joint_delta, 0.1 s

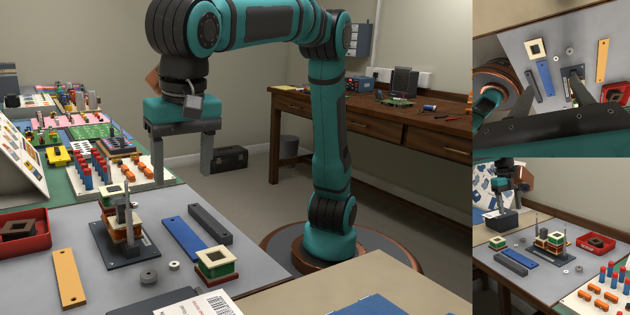R joints -12 14 80 -6 89 118, 778 128 174, -3 -11 -99, 96 -28 0, 69. Base. Camera 1139 605 390, -68 -67 -31, -70 71 1

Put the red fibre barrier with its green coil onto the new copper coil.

R467495548515457536500 B500500500
